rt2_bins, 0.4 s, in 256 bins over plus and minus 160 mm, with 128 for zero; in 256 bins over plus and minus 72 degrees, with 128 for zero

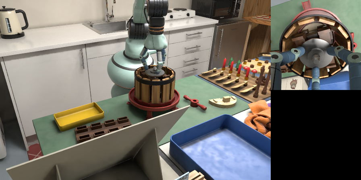R 407 -208 195, 0 0 -100, 74 67 0, 54, tips 0 -35 147, 30 18 147, -30 17 147. Base. Camera 1138 -778 576, -74 48 -47, 54 84 -1

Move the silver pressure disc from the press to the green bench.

0 128 128 125 128 128 128 158 128 128 128 128 128 128 128 128 128 128 128 128
